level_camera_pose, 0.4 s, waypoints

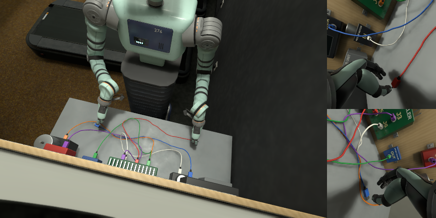R -264 868 325, -36 93 5, -14 -1 -99, 25, tips 12 21 104, 20 58 105, 5 59 105. L 264 904 234, 30 95 -7, 22 0 98, 25, tips 13 -20 104, 20 -58 105, 5 -58 105. Base. Camera 960, 8 91 41, 100 -9 0
R434717331464593505486499401025t500500500i500500500m500500500 L566726309530595493522500598025t500500500i500500500m500500500 B500500500

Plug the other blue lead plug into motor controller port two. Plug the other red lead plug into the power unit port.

R427727330471595510469500405025 L566727308530595493522500598025m499499500
